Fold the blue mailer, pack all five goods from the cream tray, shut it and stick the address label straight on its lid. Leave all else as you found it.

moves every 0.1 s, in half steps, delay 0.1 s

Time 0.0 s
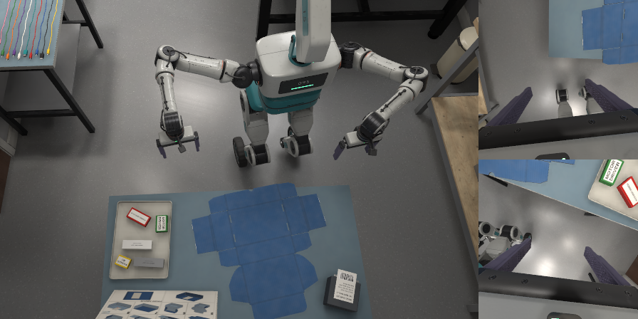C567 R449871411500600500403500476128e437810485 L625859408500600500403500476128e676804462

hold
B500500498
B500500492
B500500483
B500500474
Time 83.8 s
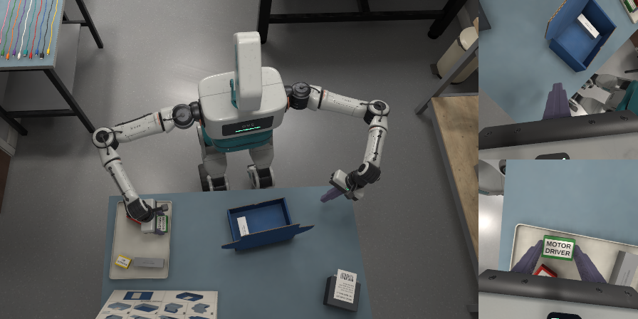C567 R428912344517598502507500400071e381837408 L596874363459590490418467547000e646830439

R500458500500500500490
R502422499500500500490
R504408498
R510410498500502500500
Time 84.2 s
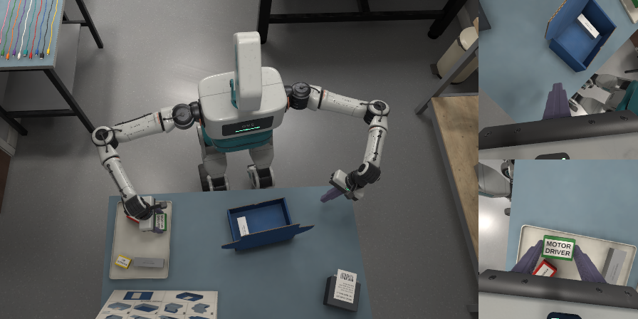C567 R428903343517598501507500400071e380836409 L596874363459590490418467547000e646830439

R532426497500510500500
R558444497500520500500
R580468494502528499500
R596490491502532499500e525502441
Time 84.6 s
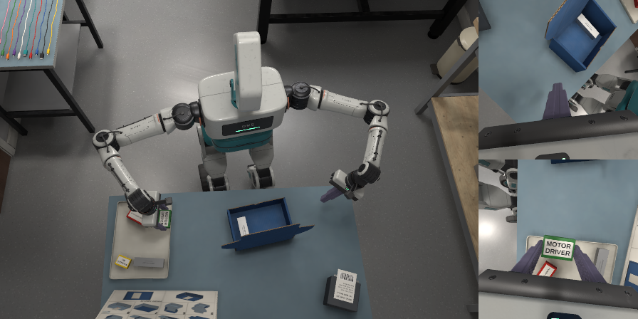C567 R438885343517598499496499400071e382836404 L596874363459591490418468547000e646830439

R603500493500532500500e534502438
R605500492500534500500e538506436
R605502492499534498500e547502432
R603502493499534498500e552502434
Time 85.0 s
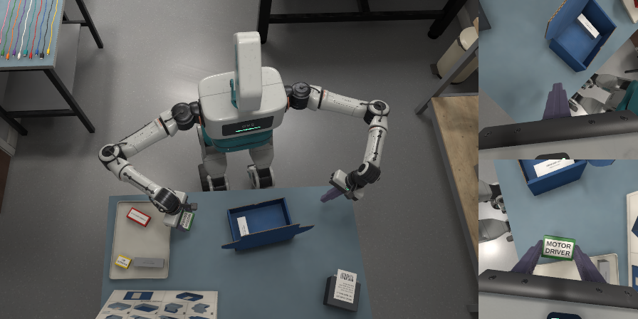C567 R460885341516599495470500405071e390837390 L596874363459591490418468547000e646830439

R603500493499534498500
R603502493501534497500
R603502493502536499500
R603500493500536500500
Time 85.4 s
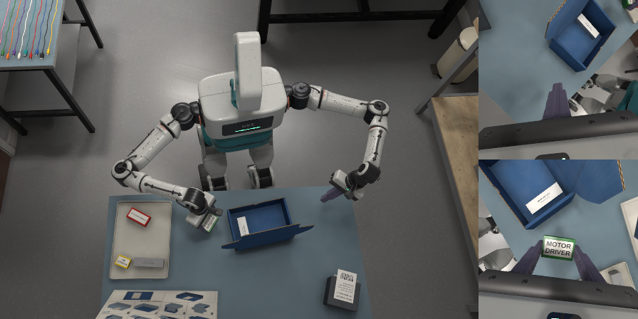C567 R483885340514599491447500416071e404838375 L596874363459591490418468547000e646830439

R603500493497534499500
R602502495499534498500e590492455
R602502495499534498500e596486461
R604500495499534498500
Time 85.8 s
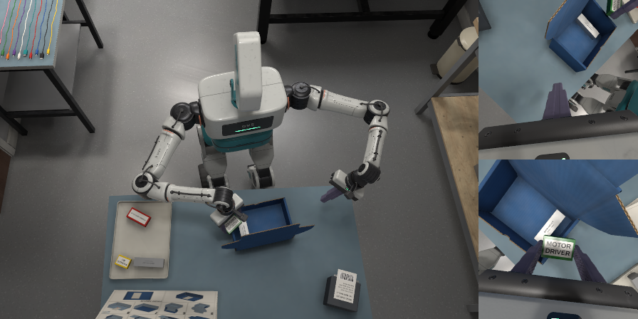C567 R506886338511599488426500433071e425837362 L596874363459591490418468547000e646830439

R603500493499534498500
R602500493499534498500
R602500493499532498500
R603502491499532498500
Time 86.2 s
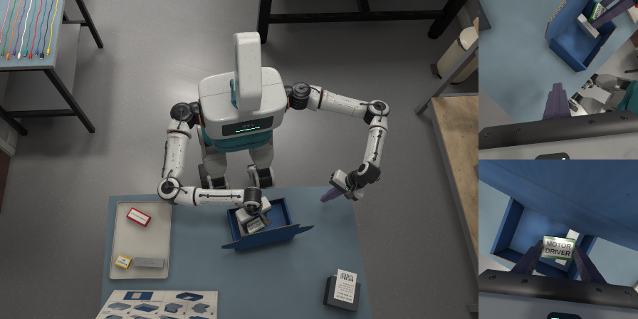C567 R527886337508599486412500452071e448835357 L596874363459591490418468547000e645830439

R602502489497534499500
R596500490497532499500
R559500495499518498500
R518500497499506498500
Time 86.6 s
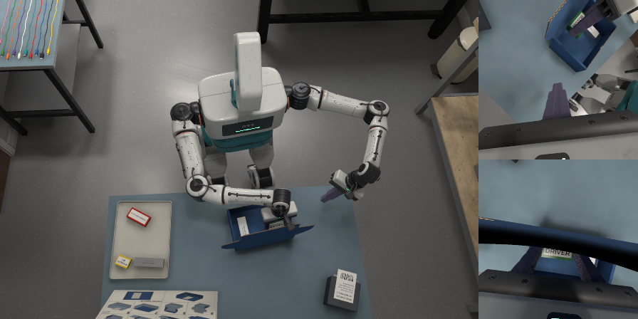C567 R551886336503599484403499476071e474833359 L596874363459591490418468547000e645830439

hold
hold
R500534500e495514498
R500568500e495528498
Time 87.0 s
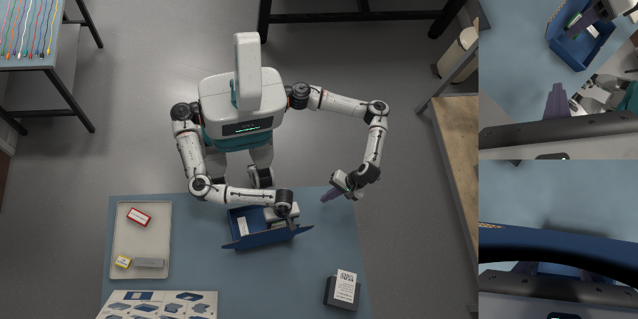C567 R551887335504599483403500478071e476833360 L596874363459590490418467547000e645830439

R500580500
R500576500
R500562500
R500548500
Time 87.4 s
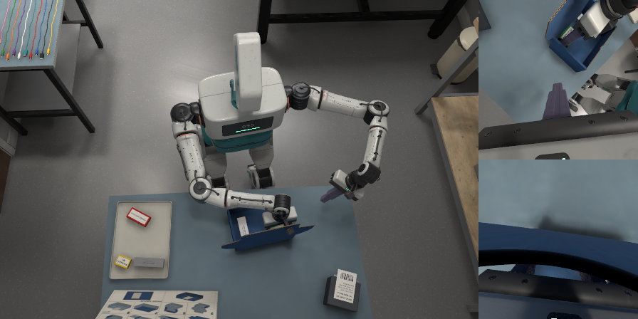C567 R551904335503599484403500478071e475841360 L596874363459590490418467547000e645830439

R500538500
R498532501500500500510
R499518498500500500509
hold
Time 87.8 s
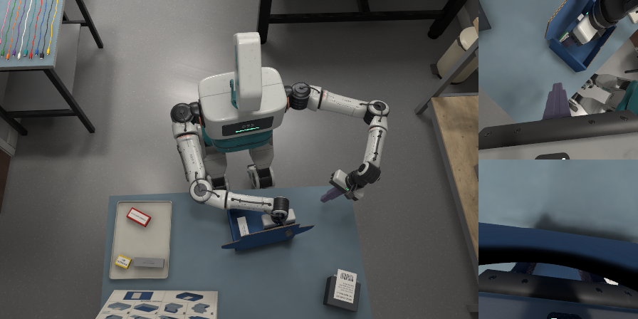C567 R551911335504599484403500478071e475846360 L596874363459590490418468547000e645830439

R500502500
R501494502
R500468500
R500440500
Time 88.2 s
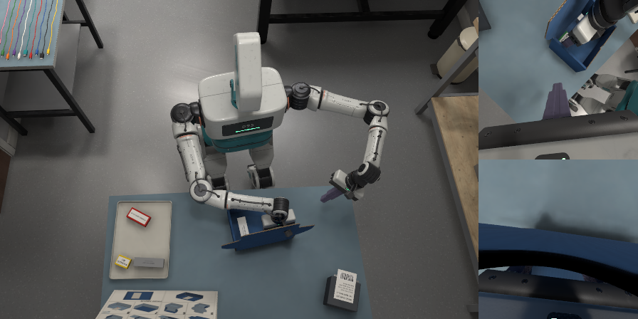C567 R551911335503599484403500478080e475846360 L596874363459590490418467547000e645830439

R500418500e497456497
R496406500500498500487e498446496
R473414503500496500500e471456493
R444432507500492500500e442472488
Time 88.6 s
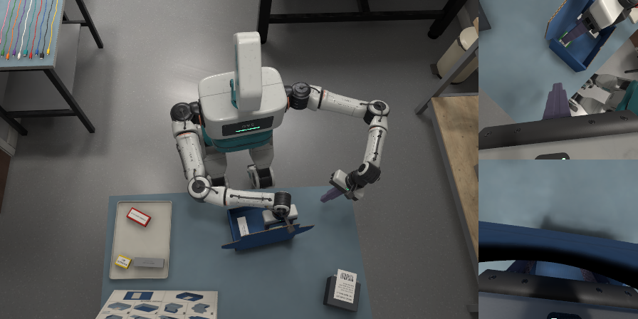C567 R550892335504598483403500476080e475837359 L596874363459590490418467547000e646830439

R419462509500486500500e416486486
R402490509501482502500
R394502511501482502500
R393504513503482501500
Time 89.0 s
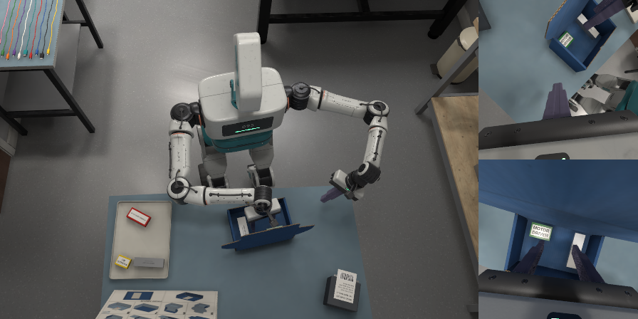C567 R535885337506598483405500468067e457834357 L596874363459590490418467547000e645831439

R394504513503482501500
R394506513501482502500
R394504513501482502500
R394504513503482501500e395502540
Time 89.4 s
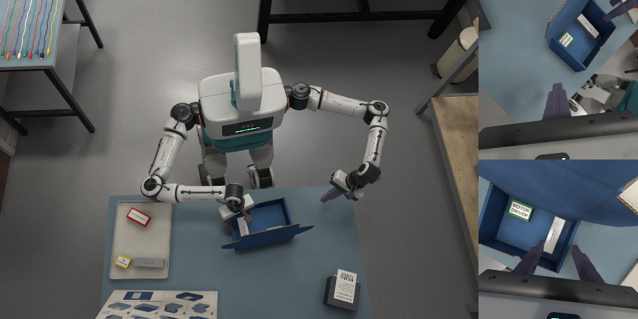C567 R508886340509598484412500453067e433837359 L596874363458590490418467547000e645831439

R394504511503482501500
R393506513502482504500
R394504513501482502500
R396502512503482501500
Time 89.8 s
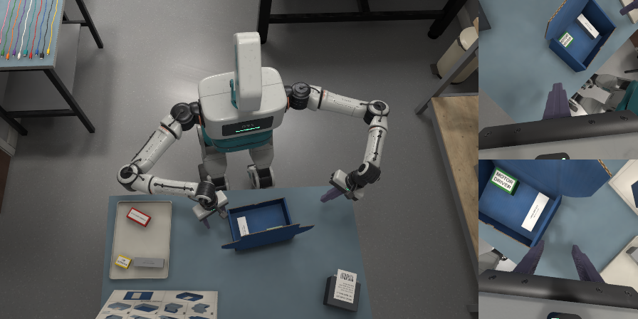C567 R485887342511598486419500441067e410838370 L596874363459590490418467547000e646830439

R394502511501484502500
R394504511501484502500
R394504513501482502500
R394502513501482502500
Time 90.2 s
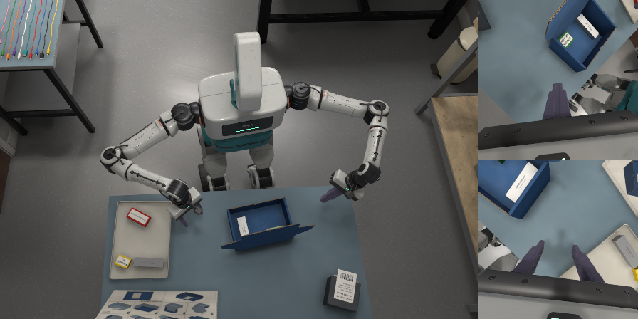C567 R461887345512598487428500431067e391838388 L596874363458590490418467547000e646830439

R394502513501482502500
R395502510500482500500
R395502510500482500500
R394502513501482502500
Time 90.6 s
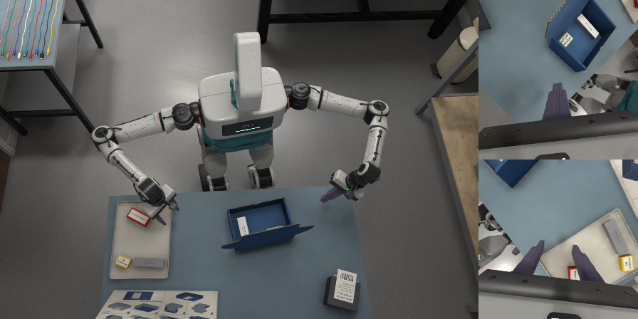C567 R438887347514598489438500422067e381835408 L596874363458590490418467547000e646830439

R394502513501482502500
R394502511501482502500
R394502511501482502500
R403502511498484501500e495498539
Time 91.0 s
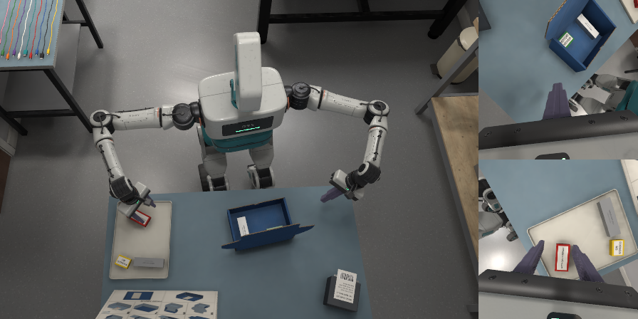C567 R414888349516598492449501414067e377832423 L596874363459590490418467547000e646830439

R440502506498490501500
hold
hold
R502500499
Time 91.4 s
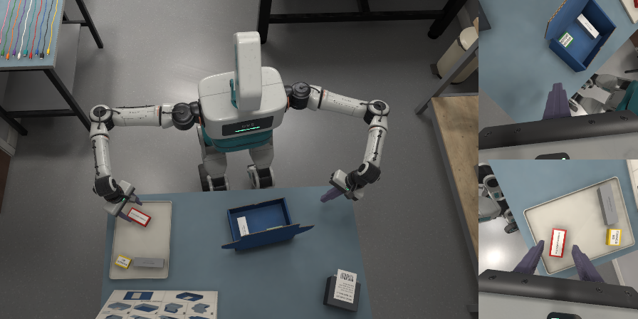C567 R403888351516598492455500411067e376832429 L596874363459590490418467547000e646830439

R500504500501500502503
R498530501
R498556501500498500500
R498564501
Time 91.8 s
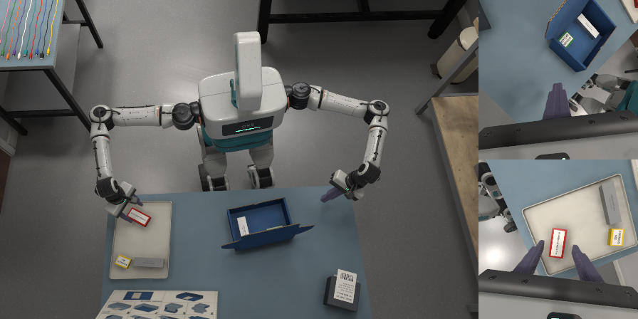C567 R403891351515599493455500411067e376831429 L596874363459590490418467547000e646830439

R498562501
R499556503
R500550500
R500542500
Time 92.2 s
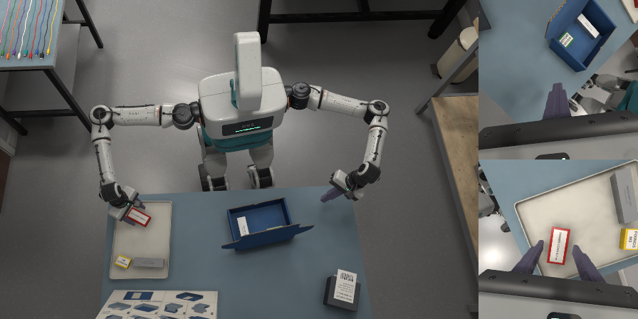C567 R403906351516599493456501410070e376831429 L596874363459590490418467547000e646830439

R500532500
R500516500
hold
hold
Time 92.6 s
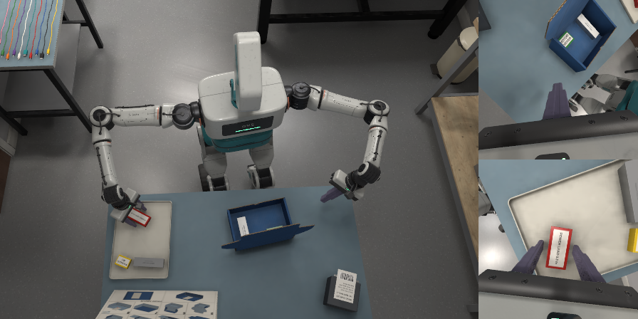C567 R403912351516598493456500410070e376831428 L596874363459590490418467547000e646830439

R500500500500500500460
R500500500500500500460
R500500500500500500460
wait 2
R500500500500500500460
R500492500500500500490
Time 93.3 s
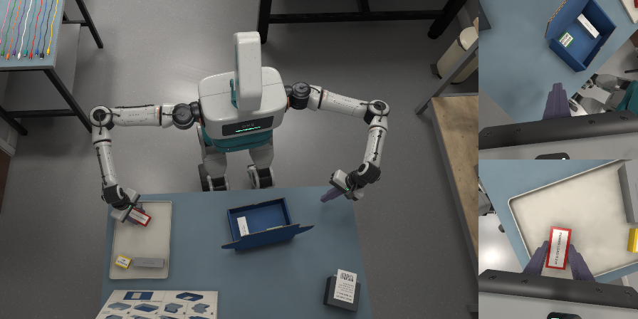C567 R403912351516598493456500410046e376831428 L596874363459590490418467547000e646830439

R500458500500500500490
R502420499500500500490
R506404499
R515406500e499508494
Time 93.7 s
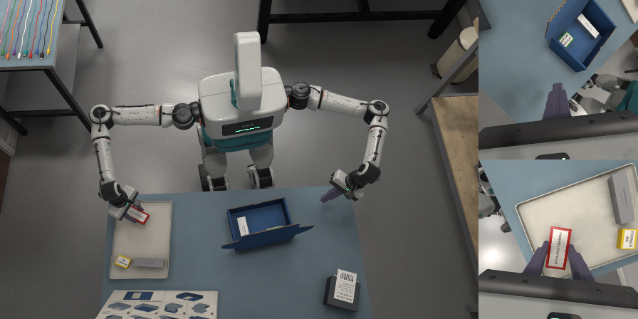C567 R403900351516598492456500410046e376831429 L596874363459590490418467547000e646830439

R544424496502508499500
R574448495500516500500
R595474494500520500500
R606492494502520499500
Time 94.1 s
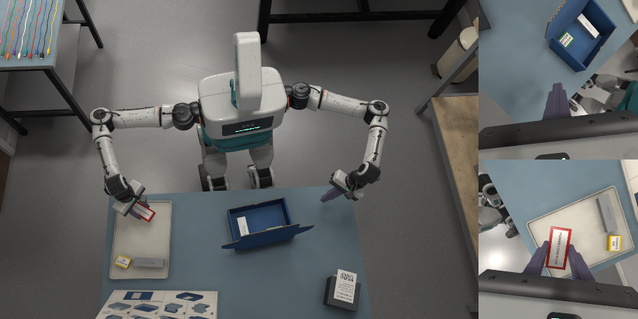C567 R415885350514599490448499414046e377832426 L596874363459591490418468547000e646830439

R610502492502520499500
R609502490499520498500
R608502493499522498500
R608502493501522497500
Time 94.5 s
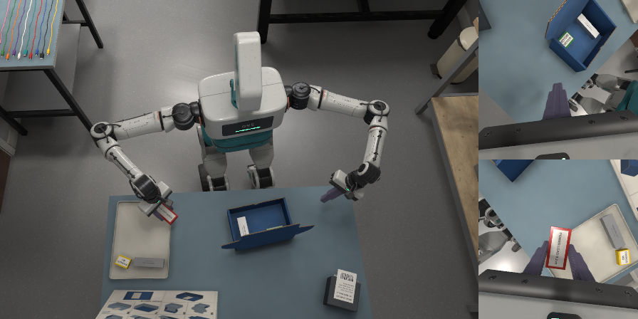C567 R436885349513599489437499422046e379834412 L596874363459591490418468547000e646830439

R608502493501520497500
R608502493500520500500e551508406
R608500493500522500500e562502406
R608500493499522498500e574504409
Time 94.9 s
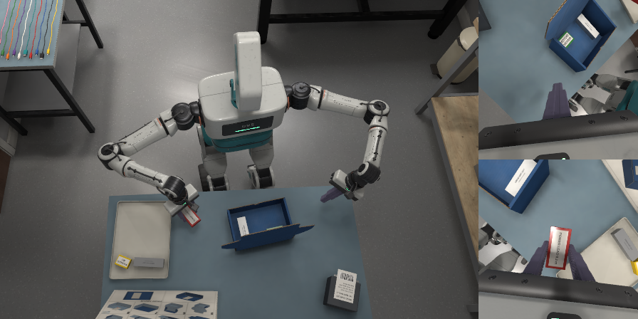C567 R463885347510599487424500435046e389837391 L596874363459591490418468547000e646830439

R608502493499520498500e579506416
R607502491499520498500e591498422
R607500491499522498500
R608502493499522498500
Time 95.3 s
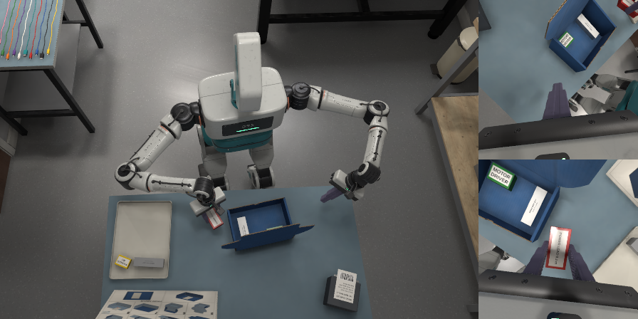C567 R487885345508599486414500448046e408837372 L596874363459591490418468547000e645830439

R608502493499520498500
R607500491499520498500
R608502493499520498500
R608502493499520498500
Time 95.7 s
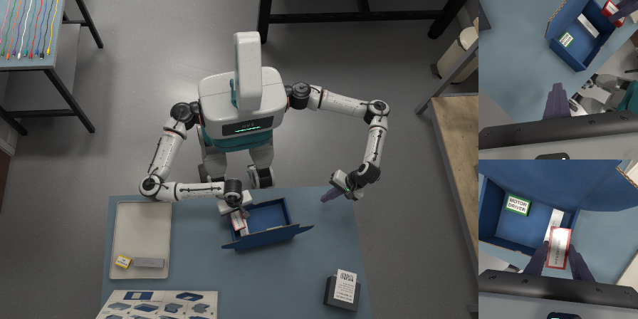C567 R511886344506599484407500463046e431837360 L596874363459591490418468547000e646830439

R607500491499520498500e607488485
R599500492499520498500e600488494
R561500496499512498500e559494501
hold
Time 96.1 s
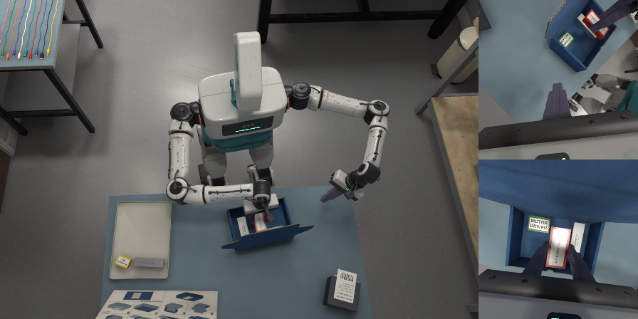C567 R532886343503599484403499476046e456835357 L596874363459591490418468547000e646830439

R498500496
R499500498499500498500
hold
R500506500
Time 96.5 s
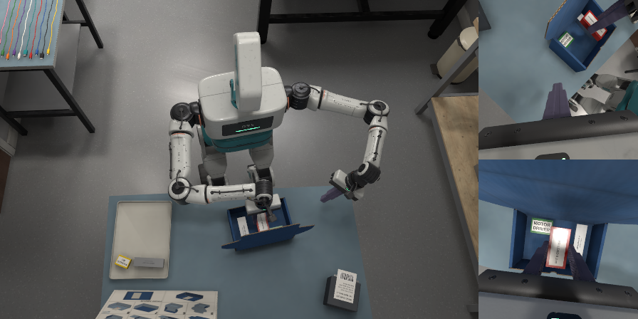C567 R534886342504598483403500477046e458835357 L596874363459591490418468547000e645830439

R498534501
R499564498
R499578498
R500576500
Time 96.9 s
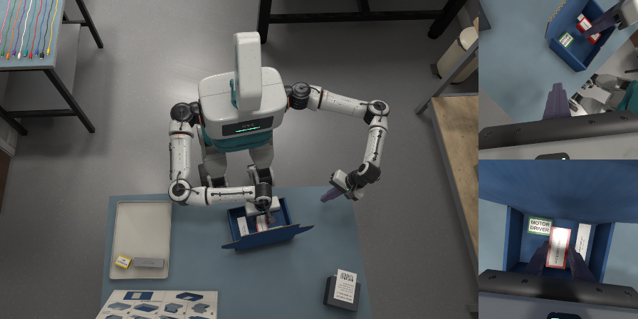C567 R534896342504599483403500477046e457839357 L596874363459590490418468547000e646830439

R501562502
R500548500
R500538500e501512502
R500532500500500500510
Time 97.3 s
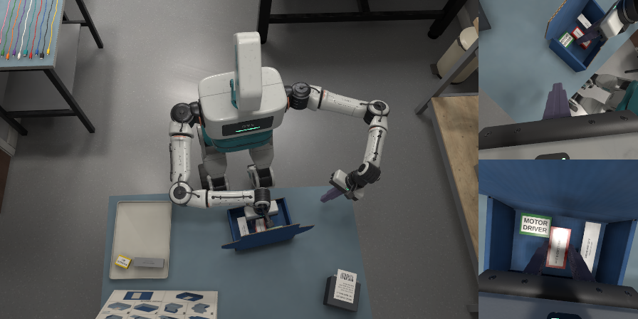C567 R534909342504598483403500477046e457846357 L596874363459590490418467547000e646830439

R500518500500500500509
hold
hold
hold
hold
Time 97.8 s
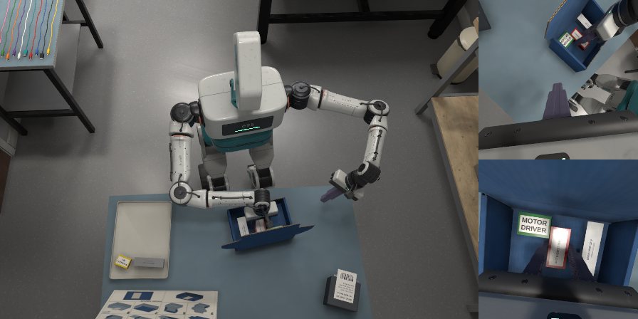C567 R534911342504598483403500477046e457847357 L596874363459590490418468547000e646830439

hold
hold
R500492500
R500468500
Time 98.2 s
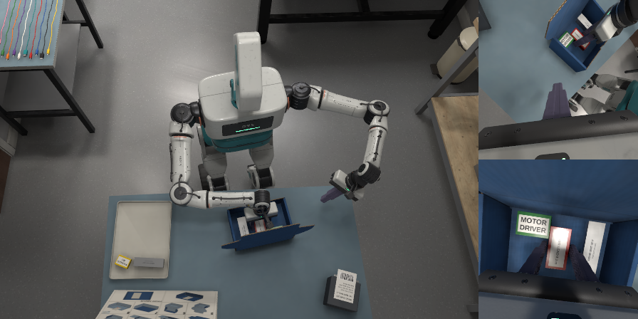C567 R534912342504599483403500477055e457848358 L596874363459590490418467547000e646830439

R500440500
R500418500
R497406499500498500505
R477414492500492500500
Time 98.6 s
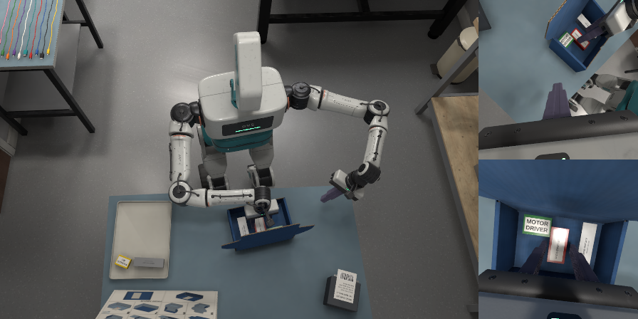C567 R534900342504598483403500477055e457842357 L596874363459590490418467547000e646830439

R452432484501486502500
R426464475501478502500e425480502
R407490470500470500500e400492510
R398502470502468499500e397504518
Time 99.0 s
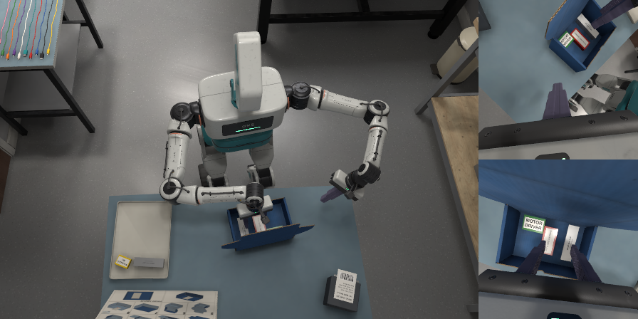C567 R524886339506598483406500467060e447835357 L596874363459590490418467547000e646830439

R398502474500468500500
R397504479501468502500
R397504483501468502500
R398502485500468500500
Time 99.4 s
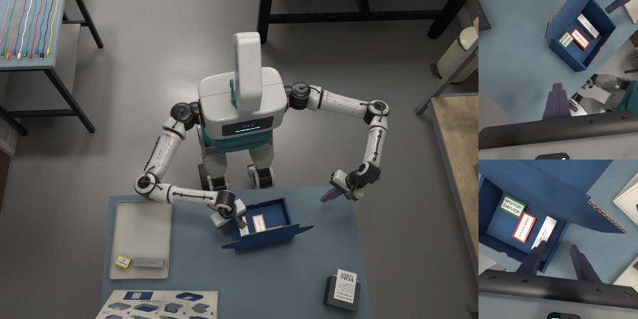C567 R502886333510598486417500444060e424837362 L596874363459590490418467547000e646830439

R396502486501468502500
R395504484501468502500
R396504481501468502500
R398502476500468500500
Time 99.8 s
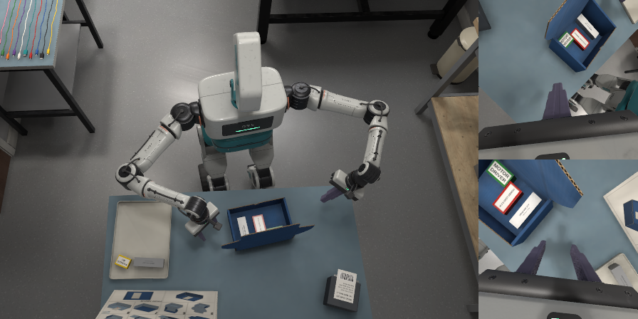C567 R481886330513598488431501428060e406839373 L596874363458590490418467547000e646830439

R402502464498468501500e458490540
R408504452499470503500e479494522
R412502442501470502500e492496508
R413504439500470500500e503498497
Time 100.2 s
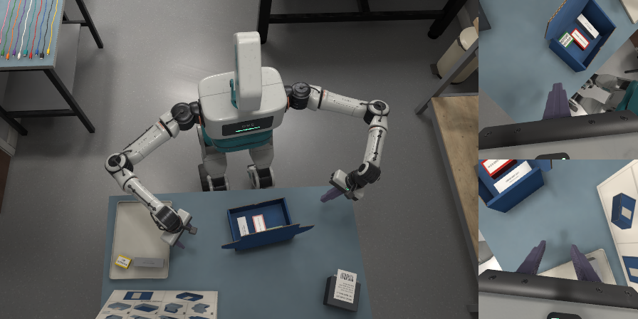C567 R457887322516598492453500412060e397838381 L596874363459590490418467547000e646830439

R413502439498470501500
R410502447499470503500
R406502453497468503500
R402502459496468502500
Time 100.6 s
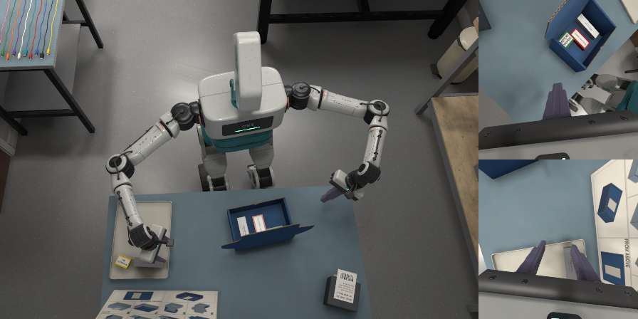C567 R437888309518598497474502403060e399838380 L596874363459590490418468547000e646830439

R407502466498470501500
R443502479499482503500
R483500492
hold
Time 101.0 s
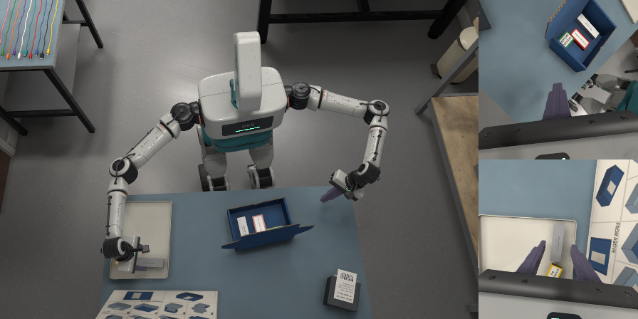C567 R419888302519598500494501400060e402836376 L596874363459591490418468547000e646830439

hold
R503530501500498500500
R504560505
R502568506
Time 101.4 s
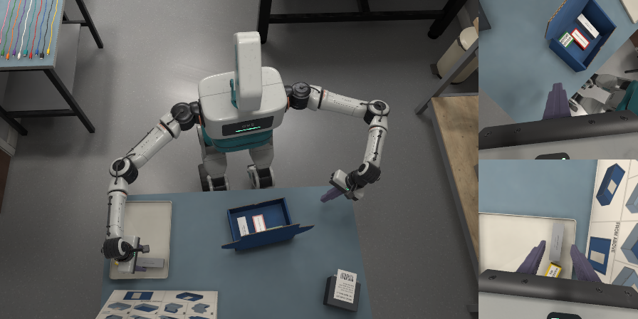C567 R419891302518598500495500400060e402837376 L596874363459590490418467547000e646830439

R500562504e491518510
R501556502500498500500e496510506
R500550500e500514504
R500542500
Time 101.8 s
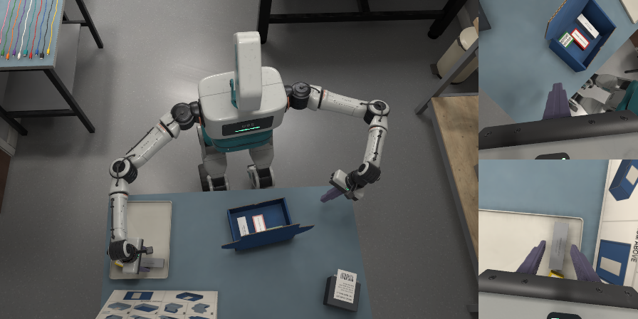C567 R419905303518598500496501400060e401842378 L596874363459590490418468547000e646830439

R502532499
R502516499
hold
R500500500
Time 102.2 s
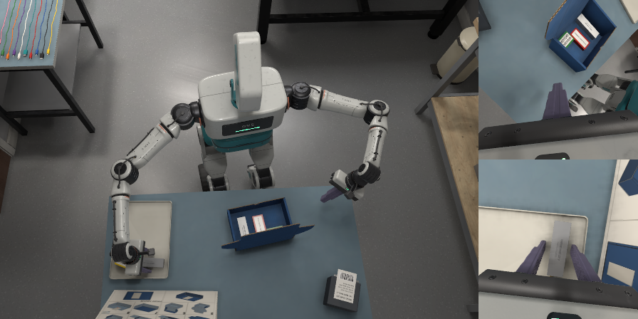C567 R419912303518598500496501400060e401844378 L596874363459590490418468547000e646830439

R498500501498500501460
R500500500498500501460
R500500500500500500460
hold
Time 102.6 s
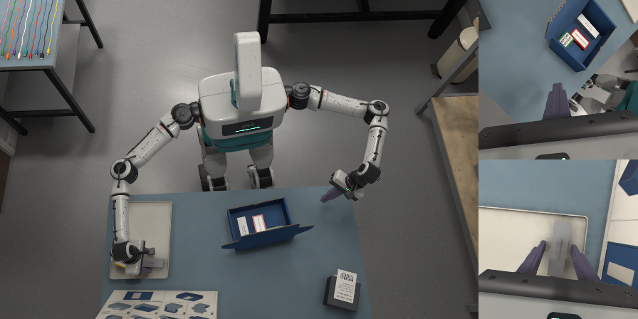C567 R419912303517598499496500400060e400844378 L596874363459590490418467547000e646830439

hold
R500500500500500500461
hold
hold
R500478500
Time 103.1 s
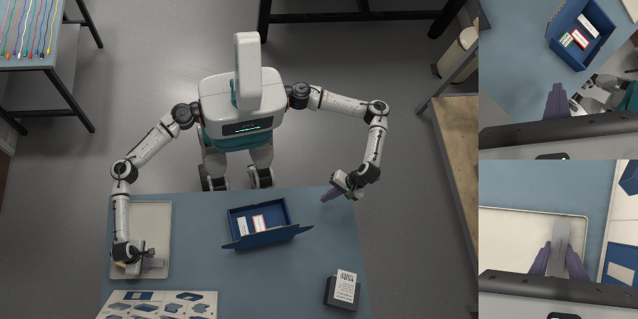C567 R419912303518598499496500400035e401844378 L596874363459590490418467547000e646830439

R500440500
R502412499
R505404502
R521414508502506499500
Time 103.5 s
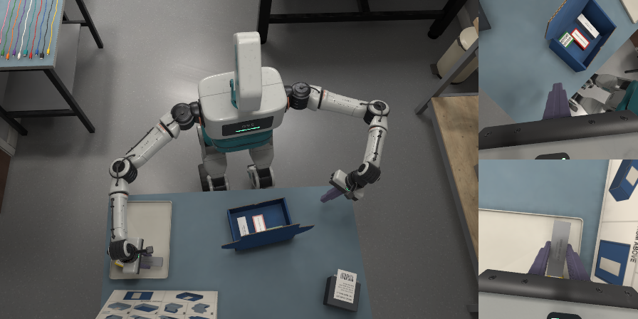C567 R419903303517598499496500400035e400841378 L596874363459591490418467547000e646830439

R545432513500514500500
R568456521500522500500e491486508
R585480531502530499500e489490509
R593496539502532499500e491502510
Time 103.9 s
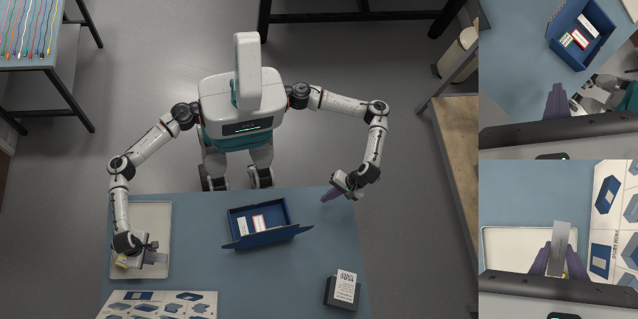C567 R429885306517599497486499401035e399836379 L596874363459590490418467547000e646830439

R592500548502530499500e492506508
R588500554501530497500
R584502560501530497500
R586502559501530497500
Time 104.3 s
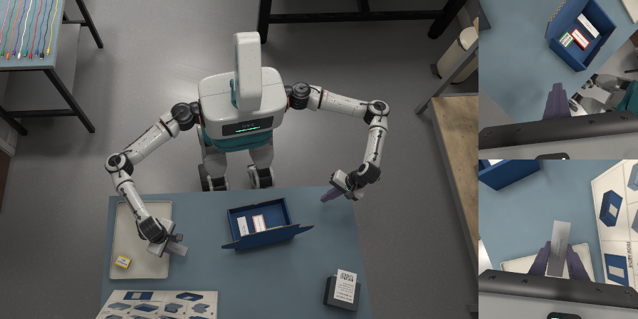C567 R448885316515599493463499407035e397837381 L596874363459590490418467547000e646830439

R590502553504530498500
R596502542504530498500
R600502529502530499500
R600502520499532498500e558494451
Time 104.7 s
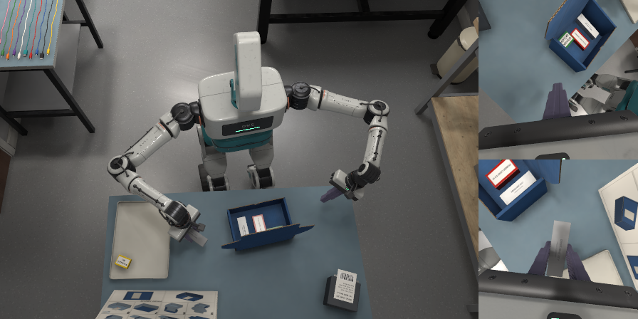C567 R468885327514599490442500418035e401838377 L596874363459591490418467547000e646830439

R602500515499532498500 Le500498500
R603500512501532497500
R603500512502532499500
R601504513500532500500
